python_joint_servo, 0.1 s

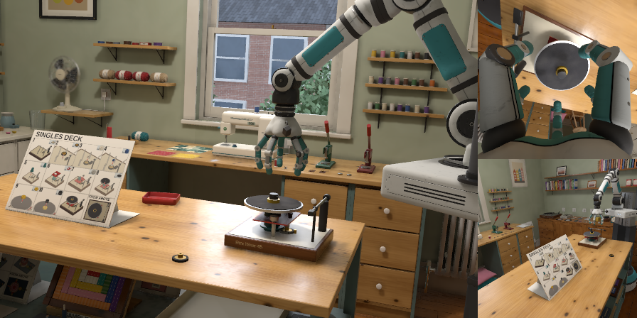R joints -21 23 108 0 49 25, 533 182 248, 0 -1 -100, 100 -6 0, 114, tips 0 -69 147, 60 -19 147, 37 51 147, -37 51 147, -60 -19 147. Torso joints 781. Base. Camera -570 1277 538, 75 -63 -17, -64 -77 5
arm.servo_j([-0.368, 0.406, 1.883, -0.008, 0.854, 0.436])
arm.gripper.move(0.114)
arm.move_thumb(0.000, -0.069, 0.147)
arm.move_index(0.060, -0.019, 0.147)
arm.move_middle(0.037, 0.051, 0.147)
arm.move_ring(-0.037, 0.051, 0.147)
arm.move_little(-0.060, -0.019, 0.147)
torso.move(0.781)
base.move(0.000, 0.000, 0.000)

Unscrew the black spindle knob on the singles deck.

arm.servo_j([-0.370, 0.428, 1.868, 0.002, 0.845, 0.676])
arm.gripper.move(0.096)
arm.move_thumb(0.000, -0.061, 0.147)
arm.move_index(0.049, -0.016, 0.147)
arm.move_middle(0.030, 0.042, 0.147)
arm.move_ring(-0.031, 0.042, 0.147)
arm.move_little(-0.049, -0.016, 0.147)
